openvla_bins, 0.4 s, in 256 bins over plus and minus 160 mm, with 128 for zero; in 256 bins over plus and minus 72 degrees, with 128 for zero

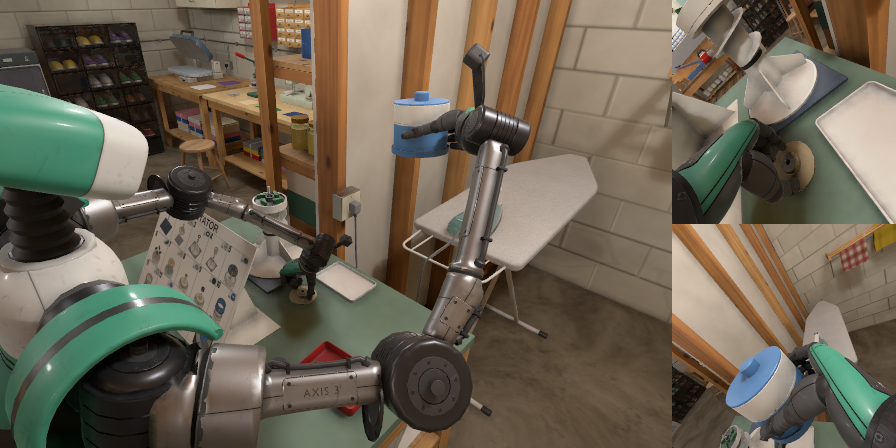R 172 -177 736, -60 -4 80, 76 -31 56, 91, tips 14 -11 123, 20 95 126, 3 95 126, -13 93 122, -28 94 107. L -95 186 1111, 0 86 50, 69 37 -63, 29, tips 15 -16 125, 15 -77 126, 6 -43 75, -10 -40 66, -22 -39 59. Base. Camera 738, 0 -87 -50

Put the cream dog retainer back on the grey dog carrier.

128 128 128 128 128 128 202 128 128 128 128 128 128 128 128 128 128 128 128 128 128 128 128 129 129 128 128 128 55 128 123 128 128 132 128 128 128 128 128 128 128 128 128 128 128 128 128
